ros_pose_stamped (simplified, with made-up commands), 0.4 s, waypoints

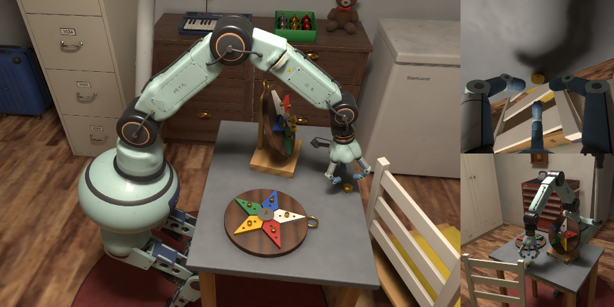R 587 -22 61, 23 -1 -97, 82 55 19, 42, tips 0 -29 133, 25 14 133, -25 14 132. Base. Camera 289 -855 828, -6 77 -64, 100 7 0
pose: {position: {x: 0.5868, y: -0.0218, z: 0.0608}, orientation: {x: 0.474, y: 0.873, z: 0.050, w: 0.104}}
gripper: {position: 0.0417}
thumb: {thumb_x: 0.0000, thumb_y: -0.0290, thumb_z: 0.1328}
index: {index_x: 0.0251, index_y: 0.0143, index_z: 0.1325}
middle: {middle_x: -0.0249, middle_y: 0.0142, middle_z: 0.1324}
base: {forward: 0.0000, left: 0.0000, turn_left: 0.000}

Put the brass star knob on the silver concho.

pose: {position: {x: 0.6033, y: -0.0239, z: 0.0219}, orientation: {x: 0.477, y: 0.879, z: 0.001, w: 0.002}}
gripper: {position: 0.0387}
thumb: {thumb_x: 0.0000, thumb_y: -0.0283, thumb_z: 0.1327}
index: {index_x: 0.0234, index_y: 0.0138, index_z: 0.1323}
middle: {middle_x: -0.0234, middle_y: 0.0140, middle_z: 0.1326}
base: {forward: 0.0001, left: 0.0000, turn_left: 0.000}
